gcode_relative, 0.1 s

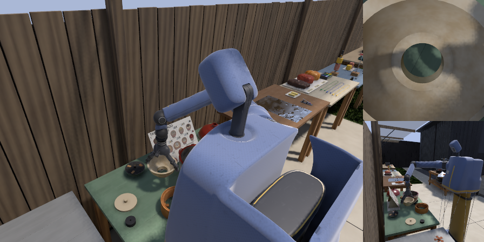R 698 -240 168, -1 0 -100, 91 40 0, 152, tips 0 -110 164, 15 106 168, -15 107 168. Base. Camera -228 479 1211, 62 -59 -51, -67 -74 3

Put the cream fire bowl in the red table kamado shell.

G91 G1 X-0.1 Y-0.2 Z0.4
